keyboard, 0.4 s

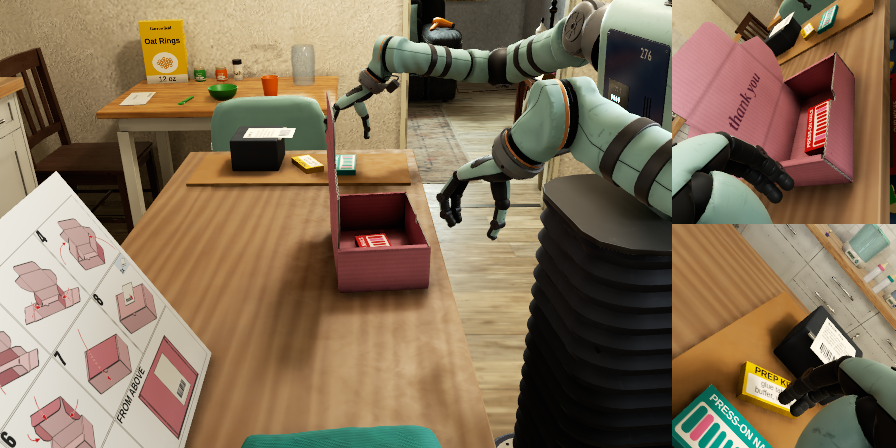R 20 415 1365, 0 100 0, -100 0 4, 68, tips 13 -1 105, 18 79 106, 3 80 106. L 176 354 745, -4 100 4, 72 5 -69, 44, tips 13 -11 104, 18 -68 105, 3 -68 105. Base. Camera 1363, -1 42 91, 100 2 0

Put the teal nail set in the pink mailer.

R> a9 f51 s1 x1 thumb -1 0 0
